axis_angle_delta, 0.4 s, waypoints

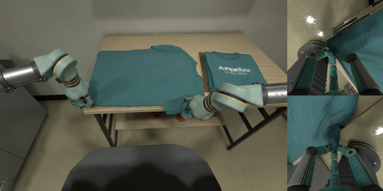R 426 -207 22, 38 26 -89, -85 -29 -44, 3, tips 0 -14 146, 5 2 148, -9 2 148. L 497 241 26, 9 0 -100, 100 0 9, 1, tips 0 3 146, 9 -7 142, -5 -10 146. Base. Head -3 50. Camera 103 -4 538, 64 -3 -77, -5 -100 0

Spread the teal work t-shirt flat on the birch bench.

right position: -1.9 -1.5 0.9; rotation: -0.31 0.84 -0.43 7.1; gripper: 4.8; thumb: 0.0 3.2 -2.2; index: -4.0 -2.2 -4.3; middle: 4.1 -2.1 -4.2
left position: -0.3 0.0 0.9; gripper: 4.1; thumb: 0.0 -3.2 -2.6; index: -2.8 1.9 -2.6; middle: 3.4 2.7 -3.9
base: 0.0 0.0 0.0
head: 0.1 0.0
